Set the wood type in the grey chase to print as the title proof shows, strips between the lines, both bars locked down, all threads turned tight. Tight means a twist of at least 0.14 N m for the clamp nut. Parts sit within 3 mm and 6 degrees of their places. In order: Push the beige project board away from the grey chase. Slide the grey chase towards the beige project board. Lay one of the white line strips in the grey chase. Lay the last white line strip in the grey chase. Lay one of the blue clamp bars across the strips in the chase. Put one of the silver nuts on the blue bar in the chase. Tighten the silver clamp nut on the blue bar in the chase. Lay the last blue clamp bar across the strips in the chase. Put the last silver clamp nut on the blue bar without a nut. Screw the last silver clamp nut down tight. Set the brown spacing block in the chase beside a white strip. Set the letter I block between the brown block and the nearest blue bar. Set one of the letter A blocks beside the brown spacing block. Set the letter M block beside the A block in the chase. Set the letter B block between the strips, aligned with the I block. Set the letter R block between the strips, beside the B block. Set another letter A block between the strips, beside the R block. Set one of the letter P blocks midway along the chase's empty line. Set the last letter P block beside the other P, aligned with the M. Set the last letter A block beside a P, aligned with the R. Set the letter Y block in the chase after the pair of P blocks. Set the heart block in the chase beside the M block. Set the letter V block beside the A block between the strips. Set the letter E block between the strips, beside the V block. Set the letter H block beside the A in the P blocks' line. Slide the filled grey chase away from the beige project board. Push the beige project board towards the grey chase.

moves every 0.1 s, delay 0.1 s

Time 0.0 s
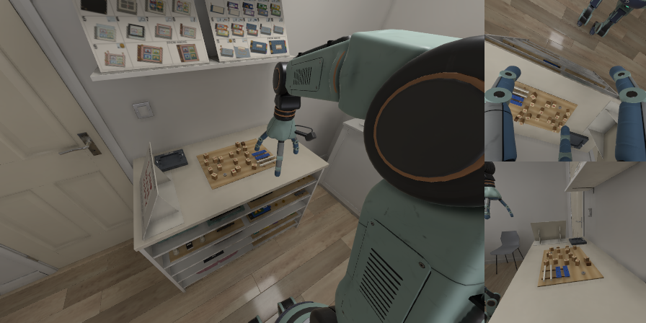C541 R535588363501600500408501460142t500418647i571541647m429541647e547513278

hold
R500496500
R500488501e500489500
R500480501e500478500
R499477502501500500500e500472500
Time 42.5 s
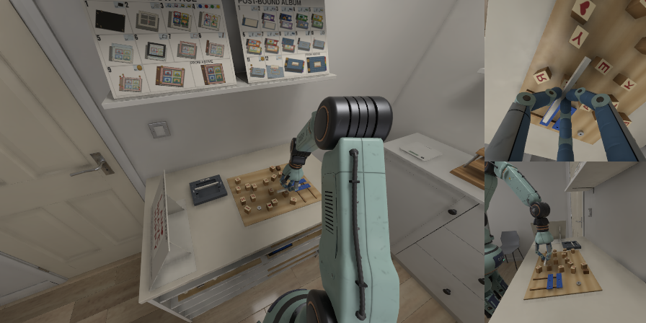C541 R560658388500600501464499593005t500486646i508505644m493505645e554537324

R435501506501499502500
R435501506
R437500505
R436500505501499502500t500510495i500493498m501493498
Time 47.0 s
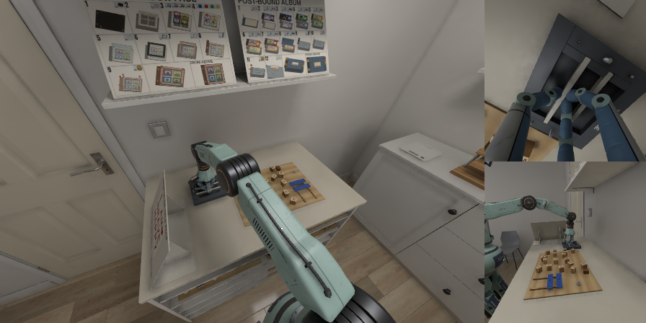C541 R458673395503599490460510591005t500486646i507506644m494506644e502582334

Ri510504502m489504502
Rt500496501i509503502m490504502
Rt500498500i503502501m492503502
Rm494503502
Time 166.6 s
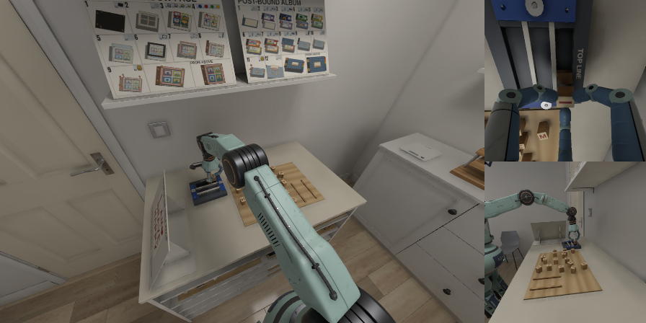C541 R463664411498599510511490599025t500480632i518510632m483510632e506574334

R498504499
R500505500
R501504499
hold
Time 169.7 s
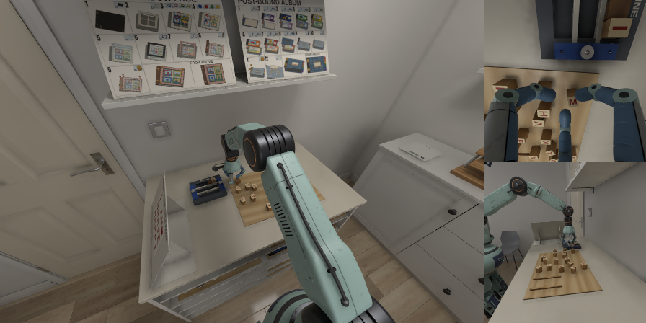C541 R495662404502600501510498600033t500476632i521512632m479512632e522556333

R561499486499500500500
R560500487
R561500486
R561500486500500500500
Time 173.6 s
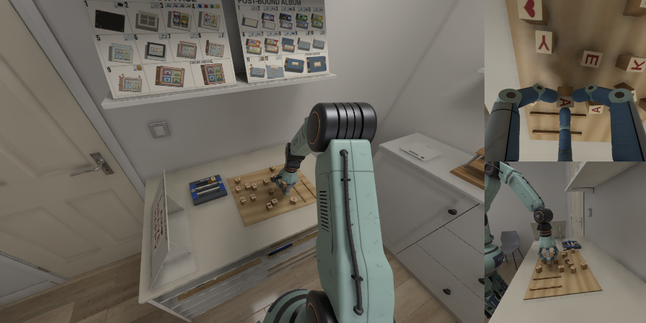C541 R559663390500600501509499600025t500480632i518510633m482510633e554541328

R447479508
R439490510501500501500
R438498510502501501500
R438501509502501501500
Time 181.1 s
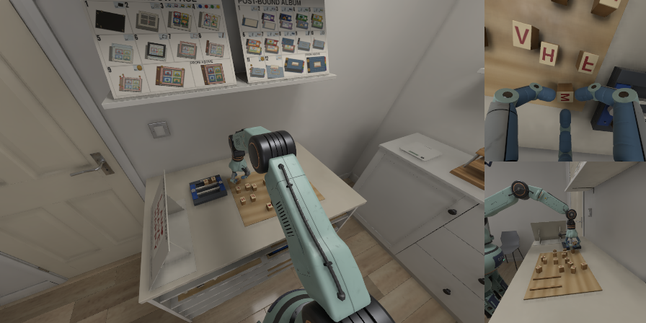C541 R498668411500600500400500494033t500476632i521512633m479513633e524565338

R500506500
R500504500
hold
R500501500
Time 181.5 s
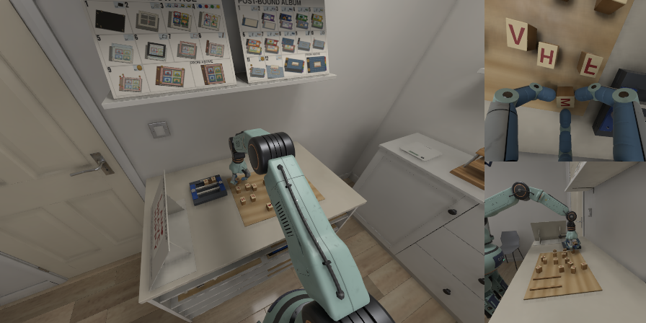C541 R499671411500600500400500494033t500476632i521512633m479513633e523566339

Rt500505500i495498500m505497500
hold
Rt500505500i495498500
Rt500499500i499499499m501499499
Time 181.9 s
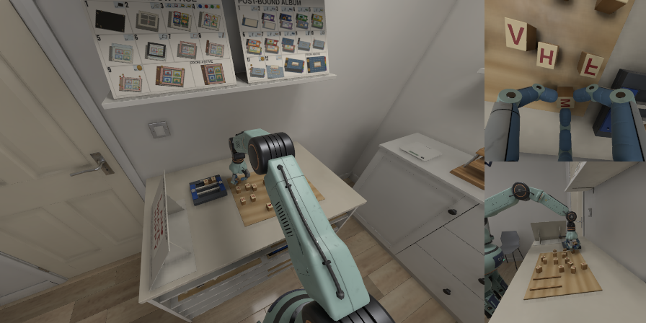C541 R499671411500600500400500494026t500479633i518511633m482511633e523566339

Rt500501499i496497497m504497497
Rt500502498i495497496m505497496
hold
Rt500503498i495498498m505498498
Rt500504498m506497497
Ri494497497
Rt500505497i493496496m507496496
R500500500
R500495500500501500500t500506497i492496496m509495496
R499488500500504500500i491495495m509495495
R491475499501516500500t500507496i490495494m510494494
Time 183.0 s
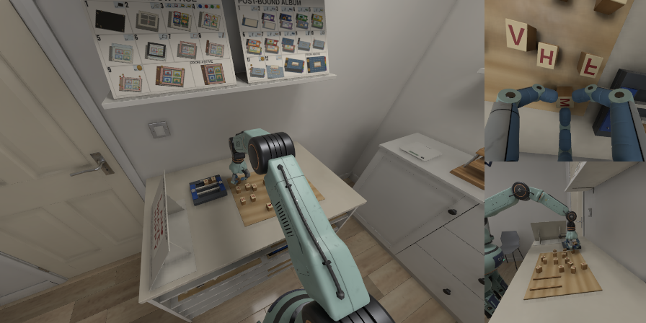C541 R499669410500600500400500496024t500479632i517510632m482510633e524565338

R479464497501529501500
R463469495501540502500
R451482494502548502500
R445493493502551503500
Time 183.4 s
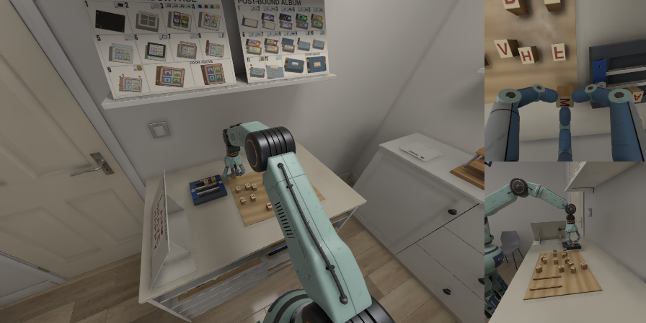C541 R489658410499600502406498534024t500479632i517510632m482510633e520560335

R446498492501551504500
R445501492501552504500
R445501493501550505500
R448505493501543505500
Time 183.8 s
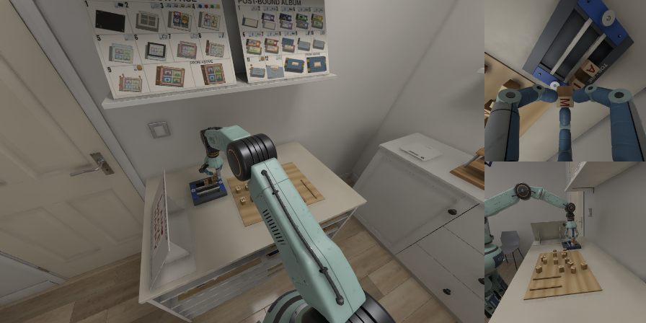C541 R465656406498600507458493590025t500479632i517510632m482510633e509565331

R456508494501534504500
R472509496500521503500
R488507499500510502500
R497504500
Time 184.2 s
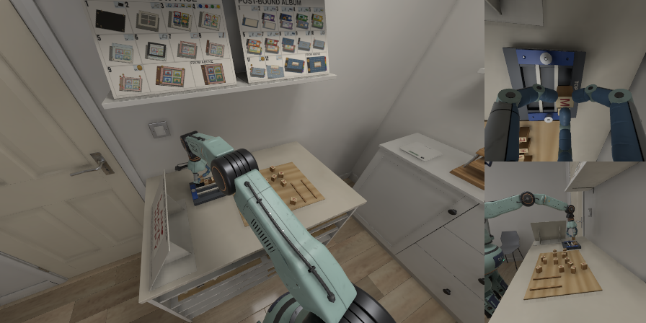C541 R447658403497600509508491599025t500479632i517510632m482510633e500575330

R500501500
hold
hold
hold
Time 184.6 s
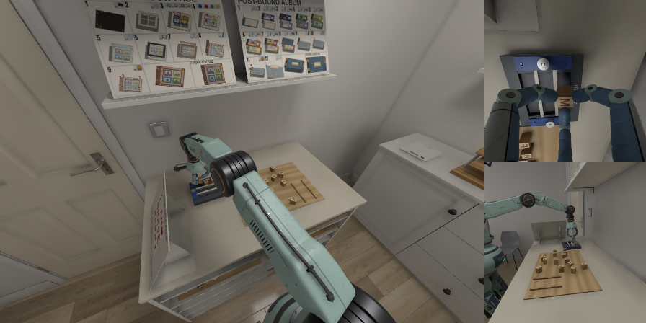C541 R446659403496599509511491599025t500479632i517510632m482510633e499576330

R500504501502500498500
R500507502503500497500
R500509501
R501509501500500499500
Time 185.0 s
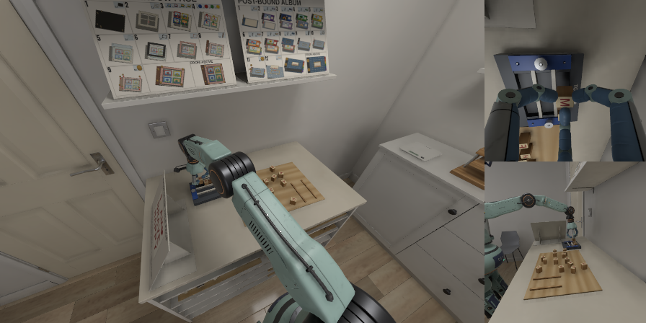C541 R446661404499599512511488599025t500479632i517510632m482510633e498577330

R502508501
R502507501i491494495
R502506500
R501506500
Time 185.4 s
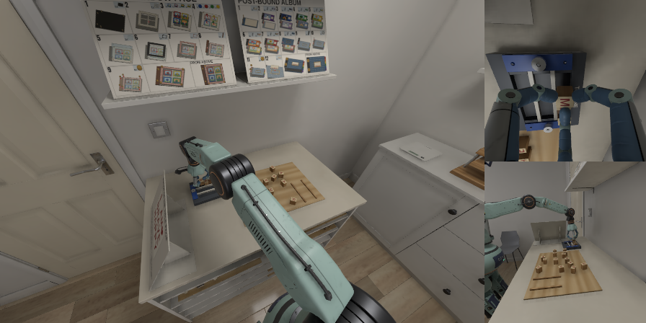C541 R447665404499599512511488599025t500479632i517510633m482510633e498580330

R501504499
hold
R500501500498500499500
R499503501496500498500
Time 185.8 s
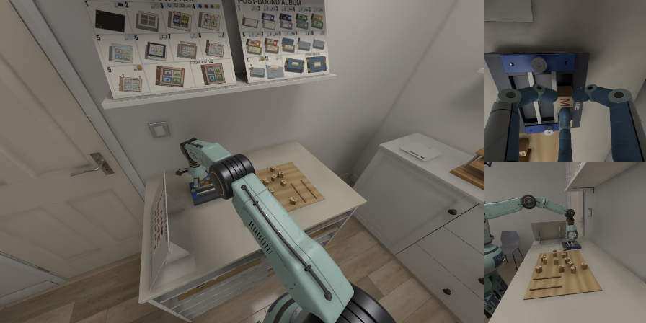C541 R447666404500599511511489599025t500479632i517510633m482510633e498580330

R499505502496500498500
R499505502497500499500
hold
hold
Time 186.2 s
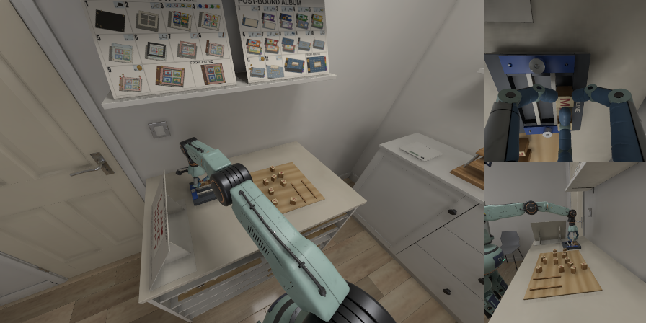C541 R447668404502600506511494599025t500479632i517510633m482510633e497590332

hold
R500500500
Rt500506497i493496496m507495495
Rt500502499i498498499m503498499
Rt500499500i501501500m499501500
Rt500497500i503502500m497502500
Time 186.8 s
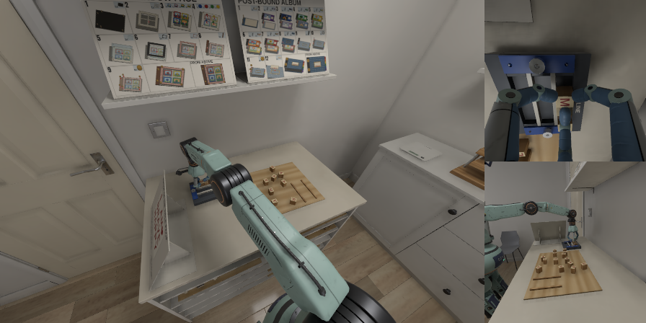C541 R447668404502600506511494599025t500479632i517510633m482510633e497590332

hold
Rt500498500
hold
hold
R501495500t500499500i501501500m499501500
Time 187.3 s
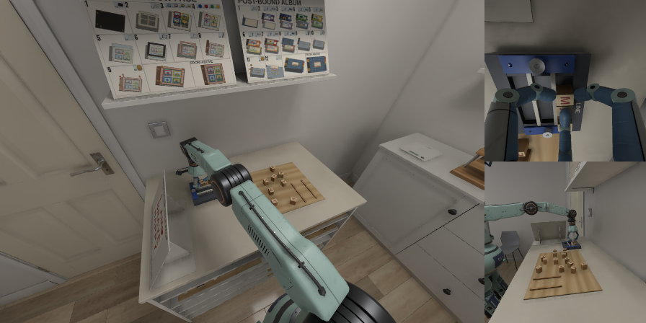C541 R447668404502600506511494599031t500476632i520511633m480512633e497590332

R504490501
R520485506500499500500
R538484511500498500500
R552488516499498500500
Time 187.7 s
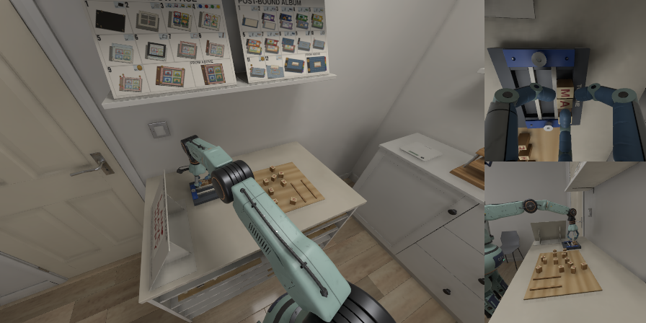C541 R453663406502600506510493599033t500476632i521512633m479512633e502580333

R559496518499497500500
R562499519499496500500
R563499519499496500500
R563500519499496500500
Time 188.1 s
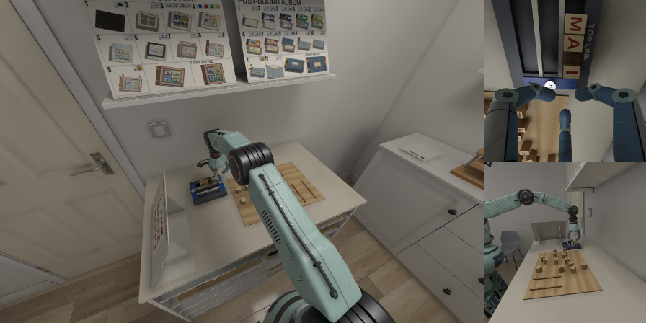C541 R479661414501600505505495600033t500476632i521512633m479513633e516571338

R563500519500496499500
R562499519500496499500
R563500519499496500500
R563500519499496500500
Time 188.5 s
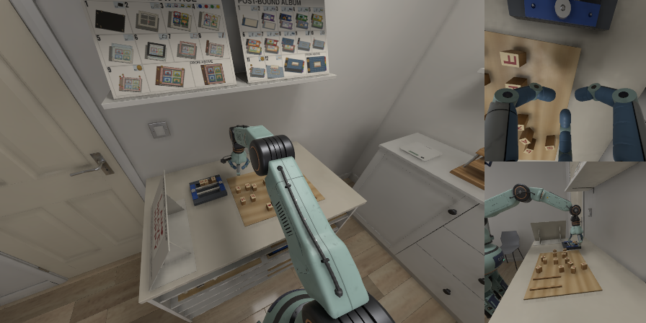C541 R503661422501600504499496600033t500476632i521512633m479513633e526569341

R563500520499496500500
R562500520500496500500
R560502519500496499500
R554506517500497499500
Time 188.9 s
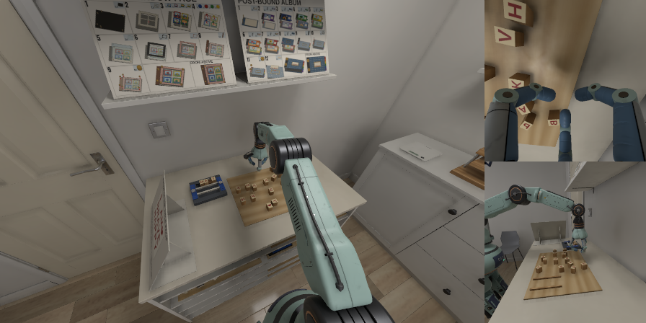C541 R534661432500600503492497600033t500476632i521512633m479513633e544578347

R543510513500498500500
R527511508
R512509504
R503505501
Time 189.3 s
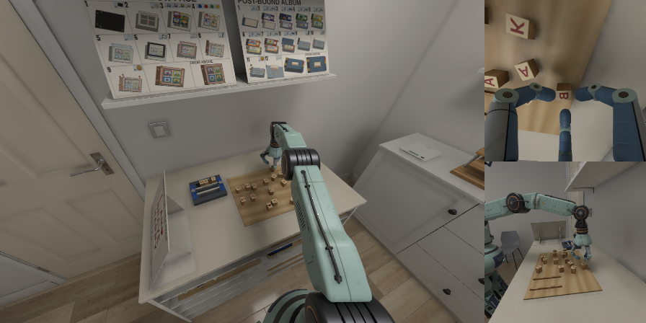C541 R549664436499600502489498599033t500476632i521512633m479513633e550587349

hold
hold
hold
R500505500
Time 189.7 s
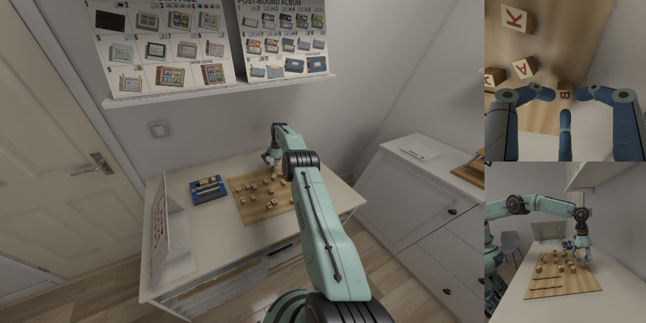C541 R550666437500600503490497599033t500476632i521512633m479513633e551588350

R500510500499500499500
R500510500
R500508500
R500506500
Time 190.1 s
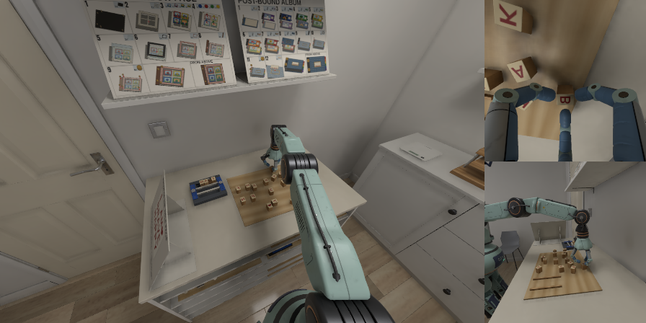C541 R551669437501600502489498599033t500476632i521512633m479513633e551591350

R500505500
R500503500
hold
hold
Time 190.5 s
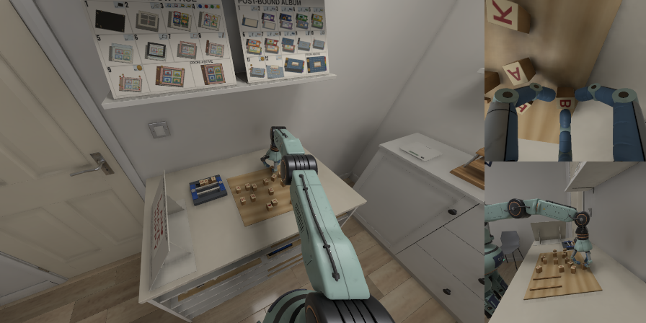C541 R551671437501600502490498599033t500476632i521512633m479513633e551593350

Rt500505501i495497500m505497500
hold
Rt500505500
Rt500500499i499499499m501499499
Rt500502497i495497496m505497496
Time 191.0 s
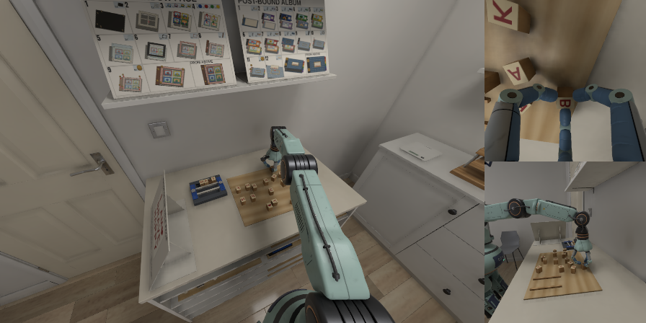C541 R551671437501600502490498599026t500479633i518510633m481511633e551592350

Rt500503497i493496495m506496495
Rt500502498i495498497m505497497
hold
Rt500503499
Rt500504498i494498497m506497497
Ri494497497
R500500500
R500495500500498500500
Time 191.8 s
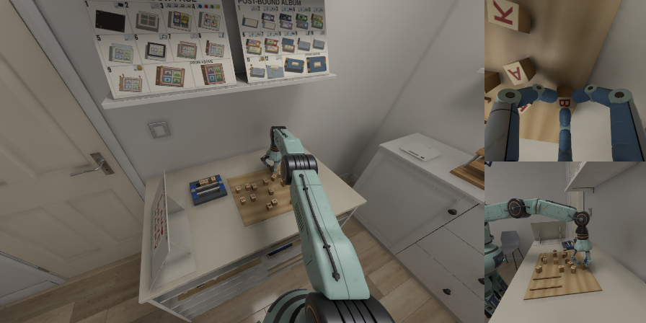C541 R551671437501600502490498599025t500479632i517510632m482510632e551592350

R498488500500495500500
R491474497500485500500
R480464492501472500500
R464469485501460500500t500505498i493497496m507496496
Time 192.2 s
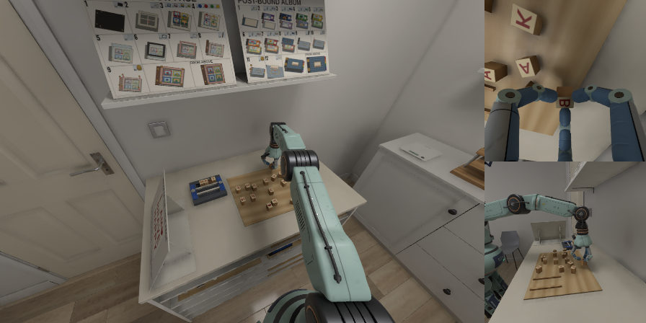C541 R548663436500600502472498596025t500479632i517509632m482510632e550587349

R452482480501453499500t500505497i492496495m508495495
R448492479501450499500t500506497i491496495m509495495
R449497479501449499500i491495494m510494494
R452500480502449499500
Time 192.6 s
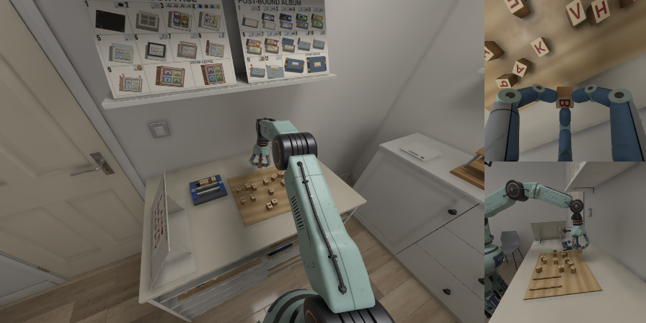C541 R527656427499600504415498553025t500479632i517510632m482510632e540568344

R453500480502449499500
R452499480502448498500
R451500480502447498500
R451500480502448498500
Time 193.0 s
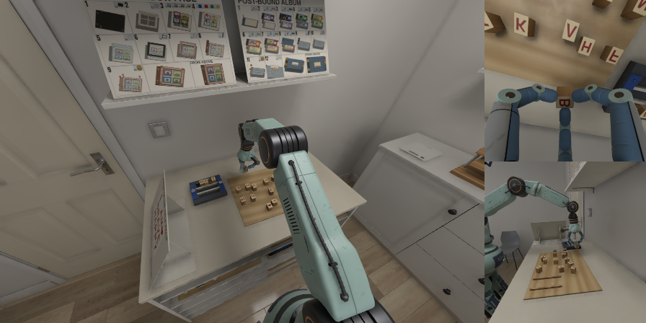C541 R506656418498600506403500477025t500479632i517509632m482510632e530561338

R451500480502449498500
R447500478503449498500
R446502477503450497500
R450504479502458498500
